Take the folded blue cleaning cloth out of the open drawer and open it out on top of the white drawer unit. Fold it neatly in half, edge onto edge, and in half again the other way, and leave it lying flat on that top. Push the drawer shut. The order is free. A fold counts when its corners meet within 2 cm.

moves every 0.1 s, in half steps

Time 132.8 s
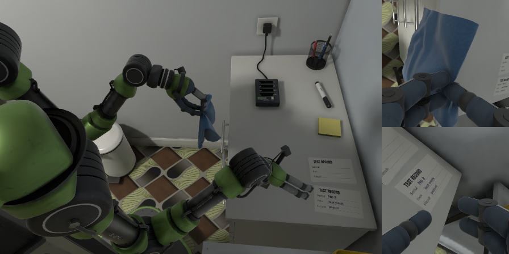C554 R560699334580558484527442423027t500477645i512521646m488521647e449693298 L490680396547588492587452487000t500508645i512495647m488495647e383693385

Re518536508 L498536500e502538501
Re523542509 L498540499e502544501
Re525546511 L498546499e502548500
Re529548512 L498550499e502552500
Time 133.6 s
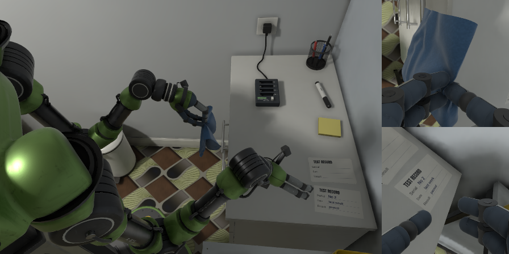C554 R560699334580558484527442423027t500477645i512521646m488521647e457708302 L491696397547588492587452487000t500508645i512495647m488495647e383708385

R498498500e537548516 L498556499e500556500
Re539546517 L498554499e500556500
Re539546517 L498550499e502556501
Re539542516 L498546500e504552501
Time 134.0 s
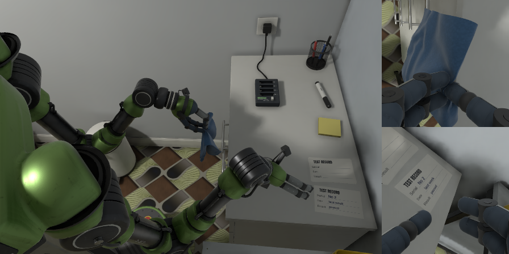C554 R560699334580558484527442423027t500477645i512521646m488521647e463715304 L490705396547588492587452487000t500508645i512495647m488495647e383717385

Re534536515 L498540500e504546501
Re529530512 L498534500e502538501
R498500499e523524509 L498528499e500530500
Re516518507 L496522499e500524500
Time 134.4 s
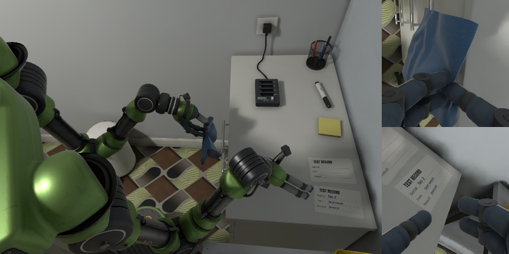C554 R560699334580558484527442423027t500477645i512521646m488521647e468721307 L491711396547588492587452487000t500508645i512495647m488495647e384724385

L498514499e500516500
hold
L498502500
hold
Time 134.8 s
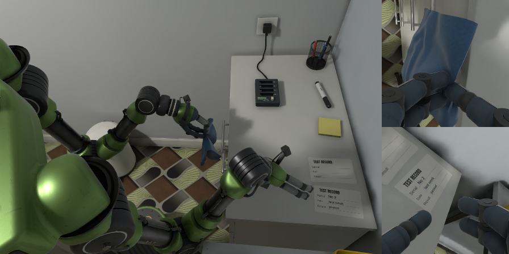C554 R560699334580558484527442423027t500477645i512521646m488521647e469722307 L490713396547588492587452487000t500508645i512495647m488495647e384726385

hold
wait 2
L507510494500500502500
L516520488
L525526486501502506500
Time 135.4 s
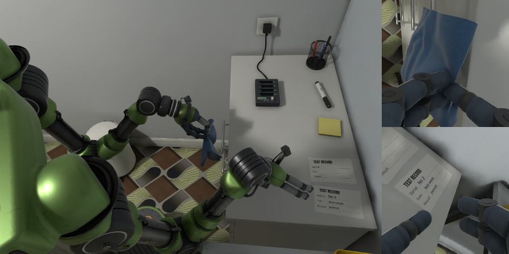C554 R560699334580558484527442423027t500477645i512521646m488521647e469722307 L491714396546588492587453487000t500508645i512495647m488495647e384726385

L532528486501502506500
L537524491502500510500
L540518495503500512500
L543510500503500514500
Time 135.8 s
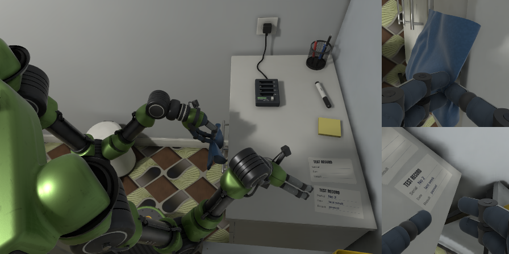C554 R560699334580558484527442423027t500477645i512521646m488521647e469722307 L497719394542590493589457486000t500508645i512495647m488495647e389725385

L546506503503500514500
L547504505501500514500
L547502507501500514500
L547500509504500516500
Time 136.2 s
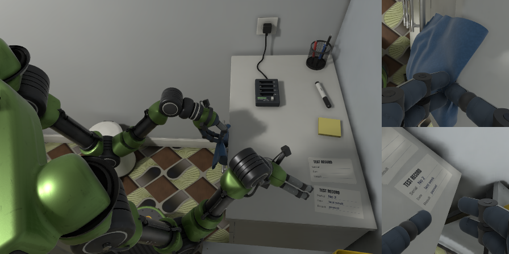C554 R560699334580558484527442423027t500477645i512521646m488521647e469722307 L505720395534594494593465486000t500508645i512495647m488495647e399723387

L547500507504500516500
L547500505504500516500
R498498500 L547500505502500516500
L548500503502500516500
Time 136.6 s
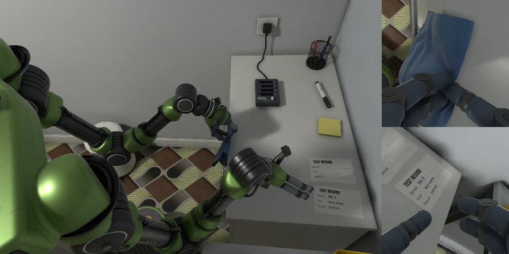C554 R560699334580558484527442423027t500477645i512521646m488521647e469722307 L513720396526597496595474485000t500508645i512495647m488495647e410719388

L548500503502500516500
L548500503504500516500
L546500503504500518500
L544500502504500516500
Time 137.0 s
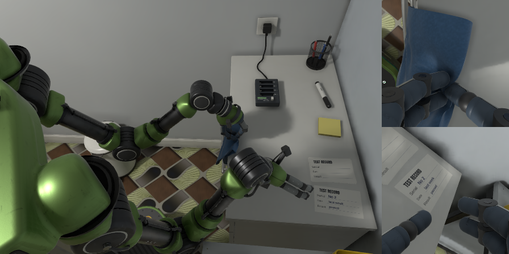C554 R561699334580558484527442423027t500477645i512521646m488521647e469722307 L520721397516599497597483485000t500508645i512495647m488495647e421713389

L539500501503500514500
L527500502502500510500
hold
hold
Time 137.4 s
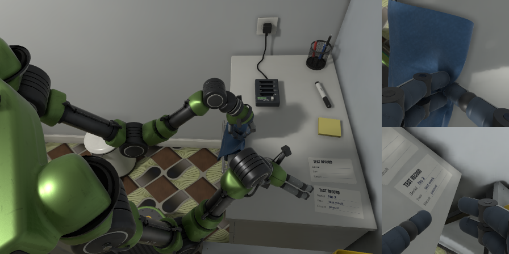C554 R561699334580558484527442423027t500477645i512521646m488521647e469722307 L526721397509600498598491484000t500508645i512495647m488495647e428709390

hold
hold
hold
hold
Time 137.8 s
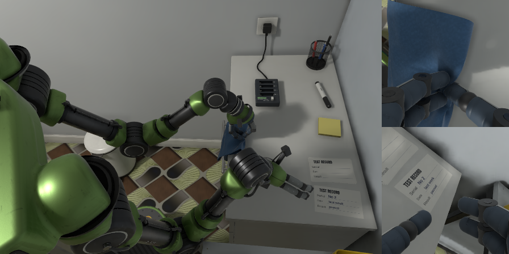C554 R561699334580558484527442423027t500477645i512521646m488521647e469722307 L526721397509600498598491484000t500508645i512495647m488495647e428709390

hold
hold
hold
hold
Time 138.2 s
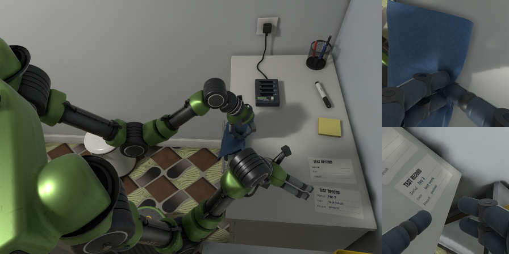C554 R561699334580558484527442423027t500477645i512521646m488521647e469722307 L526721397509600498598491484000t500508645i512495647m488495647e428709390

hold
L512500499501500504500
L528500497502500508500
L540500497501500512500
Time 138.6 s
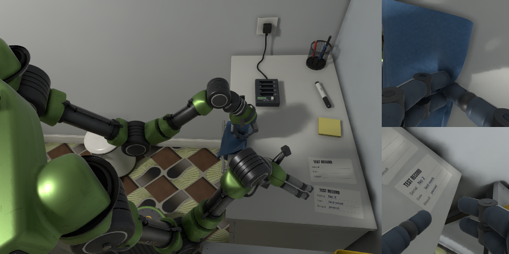C554 R560699334580558484527442423027t500477645i512521646m488521647e469722307 L528721397507600499599493484000t500508645i512495647m488495647e430707390

L547502497501500514500
L549502499501500514500
L549502499503500514500
L549502497503500514500
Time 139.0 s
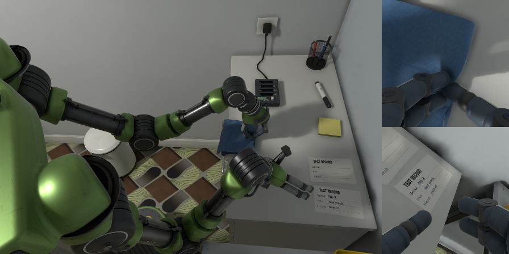C554 R561699334580558484527442423027t500477645i512521646m488521647e469722307 L537722397498600500599502484000t500508645i512495647m488495647e439699390

L549502497503500514500
L547502497503500512500
L545502498503500512500
L545502498502500510500
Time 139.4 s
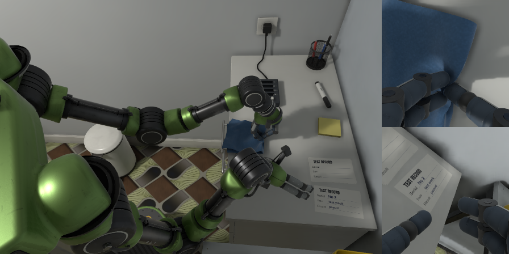C554 R561699334580558484527442423027t500477645i512521646m488521647e469722307 L544723396491600501598510484000t500508645i512495647m488495647e448689390

L545502498502500510500
L545502498502500510500
L543502498502500508500
L541502499502500508500
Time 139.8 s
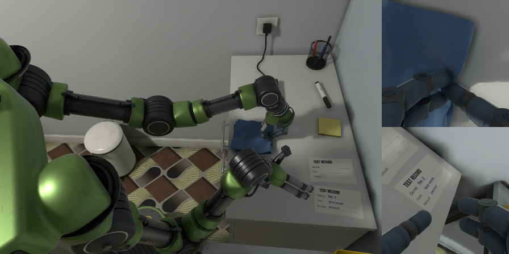C554 R561699334580558484527442423027t500477645i512521646m488521647e469722307 L551724396485599502598515485000t500508645i512495647m488495647e456677389

L534502498501500506500
hold
L508498498
L500498498500500500500
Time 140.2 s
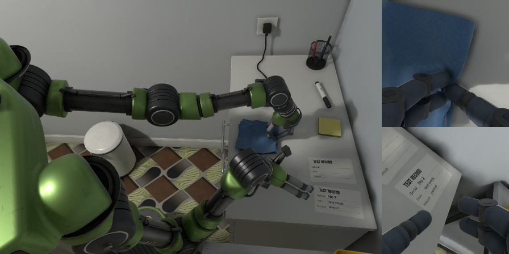C554 R561699334580558484527442423027t500477645i512521646m488521647e469722307 L556724396482598503597518485000t500508645i512495647m488495647e462664389

hold
hold
hold
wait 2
L494498501
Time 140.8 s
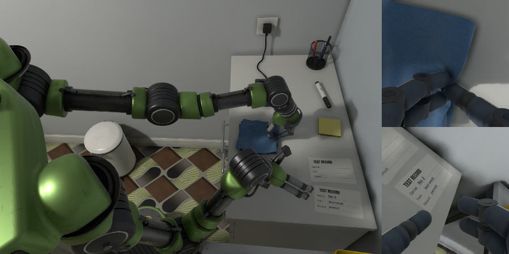C554 R561699334580558484527442423027t500477645i512521646m488521647e469722307 L556724396482598503597518485000t500508645i512495647m488495647e462663389

L492496502
hold
hold
hold
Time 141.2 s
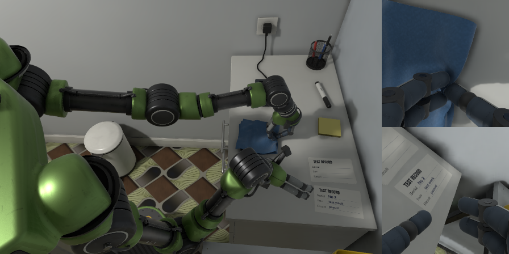C554 R561699334580558484527442423027t500477645i512521646m488521647e469722307 L556724396482598503597518485000t500508645i512495647m488495647e462664389

hold
Li500508496
Lt500494497i500503498m500503498
Lt500503499i500495499m500494499
Lt500509500i500489500m500489500
Lt500511500i500488500m500488500
Lt500508501
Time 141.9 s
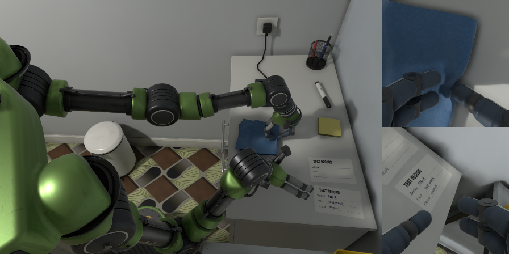C554 R561699334580558484527442423027t500477645i512521646m488521647e469722307 L556724396482598503597518485014t500516645i512485646m488485646e462664389

Li500496500m500496500
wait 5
L496496501t500502500i500497500m500498500
L498488500
L498476500t500504500i500496500m500496500
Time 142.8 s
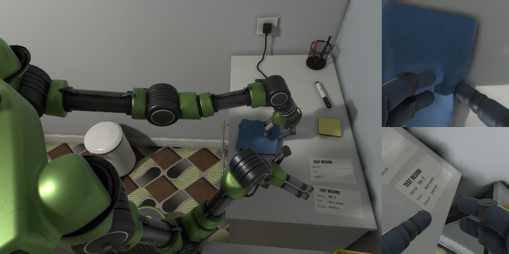C554 R561699334580558484527442423027t500477645i512521646m488521647e469722307 L556724396482598503597518485021t500520646i512481646m488482646e462663389

L500468500
L500466500
L498474499
hold
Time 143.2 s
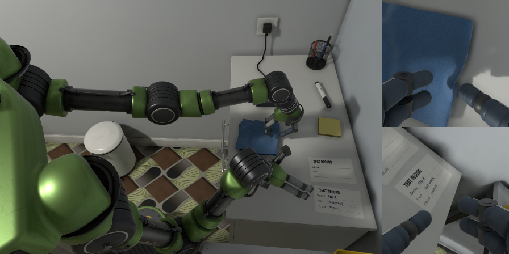C554 R561699334580558484527442423027t500477645i512521646m488521647e469722307 L557719396482598503597518485027t500523646i512479646m488479646e463662389

hold
hold
hold
L496496501
R496490501e500492500 L496490501e502482501
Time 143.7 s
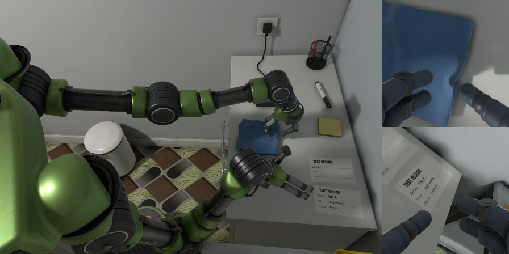C554 R561699334580558484527442423027t500477645i512521646m488521647e469722307 L557718396482598503597518485027t500523646i512479646m488479646e463662389

R496476501e500478500 L496476501e502468501
R498458500e502460500 L496458501e502452501
R498440499e507448503 L494440499e502442501
R498430499e509440504 L494430499e502436501
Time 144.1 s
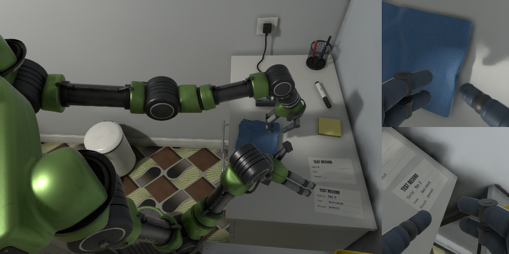C554 R561692334580558484527442423027t500477645i512521646m488521647e469717307 L557712396482598503597518485027t500523646i512479646m488479646e463656389

R496430499e507438503 L494430499e502434501
R496434501e504438501 L494434499e502432501
R496436501e502438501 L494436501e502432501
R496436501e502440501 L496436501e502432501
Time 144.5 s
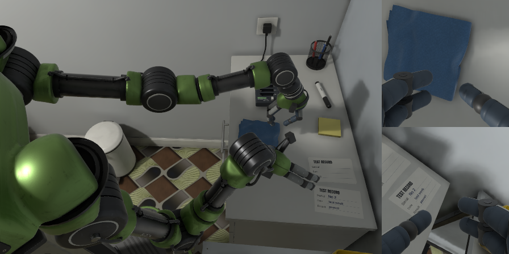C554 R561682334580558484527442423027t500477645i512521646m488521647e470707308 L557701396482598503597518485027t500523646i512479646m488479646e463647389

R496438501e502442501 L496438501e502434501
R498442500e502444500 L496442499e502436501
R498450500e495446497 L494450499e502438501
R498464500e491456496 L494464499e502446501
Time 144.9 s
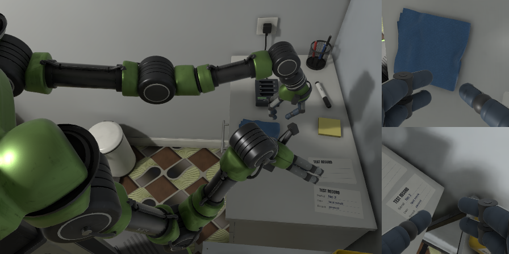C554 R561673334580558484527442423027t500477645i512521646m488521647e470698308 L557692396482598503597518485027t500523646i512479646m488479646e463637389

hold
hold
hold
hold
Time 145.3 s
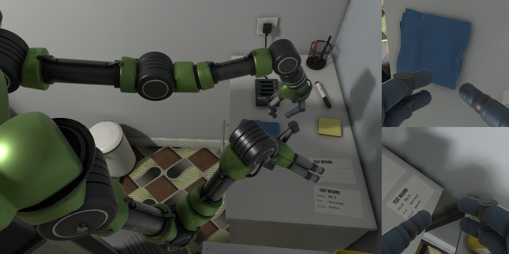C554 R561672334580558484527442423027t500477645i512521646m488521647e469695307 L557691396482598503597518485027t500523646i512479646m488479646e463634389

L488500503498508499500t500501500i500498500m500498500
L478504503497518497500t500504500i500496500m500496500
L466512506497530497500i500496500
L459516508497538495500t500504500i500496500m500496500
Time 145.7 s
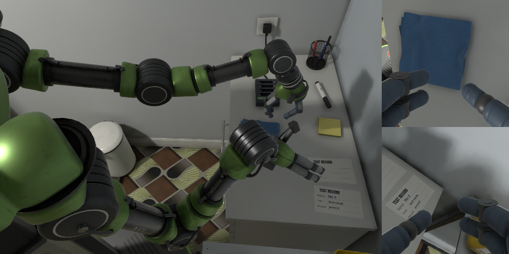C554 R561672334580558484527442423027t500477645i512521646m488521647e469695307 L554692396484599503595517474034t500526646i512475646m488475646e461640390

L455518511495544495500t500504500i500496500m500496500
L453518511495546495500t500504500i500496500m500496500
L453518511495548495500t500504500i500496500m500496500
L455518509495548495500t500504500i500496500m500496500
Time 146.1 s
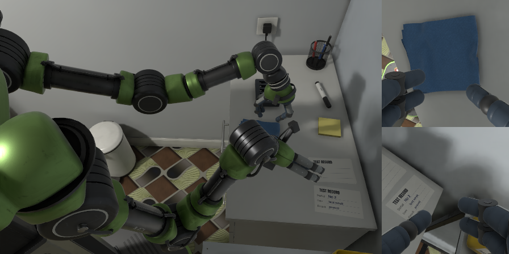C554 R561671334580558484527442423027t500477645i512521646m488521647e469694307 L547696398488599505586513451043t500531646i512471647m488471646e455652392

L455518509495546495500t500504500i500495500m500495500
L455518511495546495500
L453518511495546495500t500504500i500495500m500495500
L453518511495546495500t500504500
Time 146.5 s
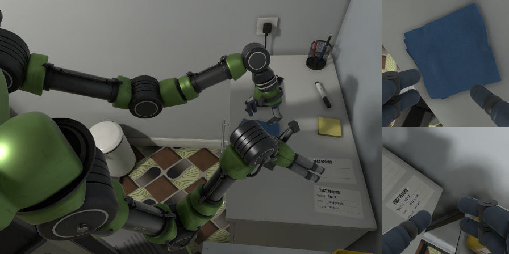C554 R561671334580558484527442423027t500477645i512521646m488521647e469694307 L540699399492600505571509430052t500535646i512466647m488466646e449659395

L453518511495546495500t500505500i500495500m500495500
L455520509495546495500
L455520509495548495500t500505500i500495500m500495500
L455520509495548495500
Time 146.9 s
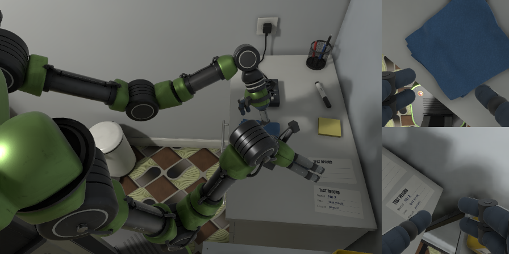C554 R561671334580558484527442423027t500477645i512521646m488521647e469694307 L534702401496600504550505414062t500540646i512461647m488461646e445665396

L455526511495548495500t500505500i500495500m500495500
L455530509495546497500
L457542508495546497500t500506500i500494500m500494500
L459548508496546499500t500504500i500496500m500496500
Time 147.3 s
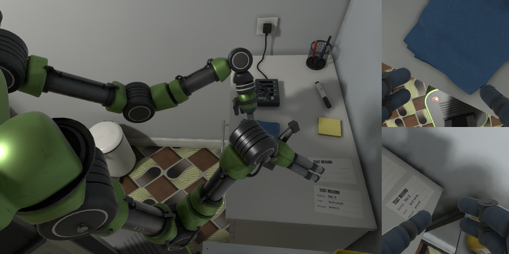C554 R561671334580558484527442423027t500477645i512521646m488521647e469694307 L527708402499600502526502403072t500545646i512456647m488456646e441669398

L460558505498544499500t500505500i500494500m500494500
L466560504498538499500i500496500
L472556503500532500500t500504500i500496500m500496500
L478546503500524500500
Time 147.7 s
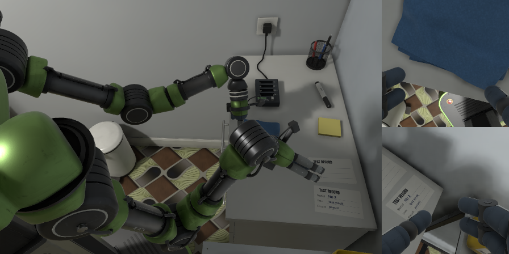C554 R561671334580558484527442423027t500477645i512521646m488521647e469694307 L522717403500600501505501400081t500550646i512451647m488451646e438671398

L484530502500516500500
hold
hold
hold
hold
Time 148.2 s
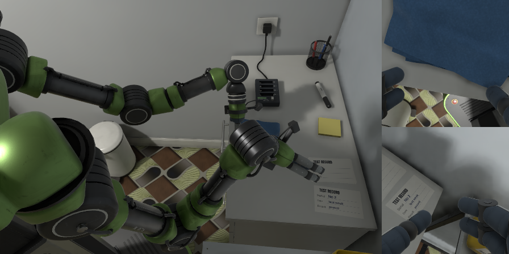C554 R561671334580558484527442423027t500477645i512521646m488521647e469694307 L521720403500600501500501400083t500551646i512451647m488451646e437672398

L498498500
L498500500500500502500t500502500i500498500m500498500
L500510498501500506500
L501520496501500512500t500503500i500497500m500497500
L503526493501500514500
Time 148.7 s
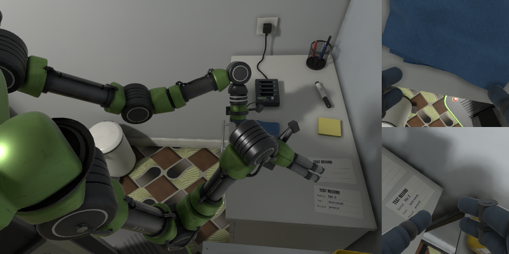C554 R561671334580558484527442423027t500477645i512521646m488521647e469694307 L521722403496600501500501400088t500553646i512448647m488448646e439670398

L501526496t500501500
L500522498501500506500
L498520499
hold
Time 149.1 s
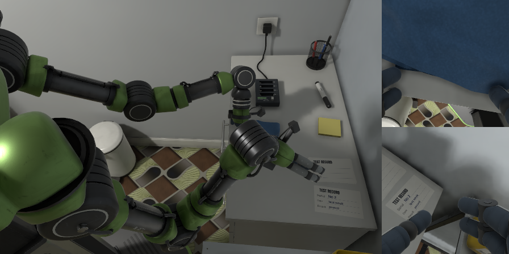C554 R561671334580558484527442423027t500477645i512521646m488521647e469694307 L522726402492600502500502400089t500554646i512448647m488448646e442667398

hold
L496500501
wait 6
L498500500t500500499
hold
hold
hold
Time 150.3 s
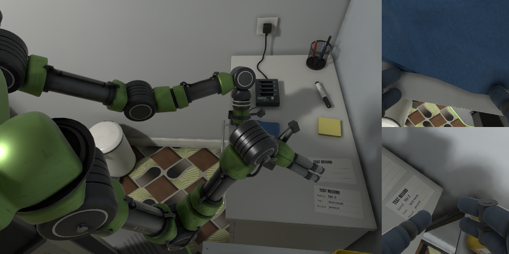C554 R561671334580558484527442423027t500477645i512521646m488521647e469694307 L522727403492600502500502400089t500554645i512448647m488448646e442667399

hold
L498498499t500500501
L498500499498500500500t500502501i500498500m500498500
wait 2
Lt500501500
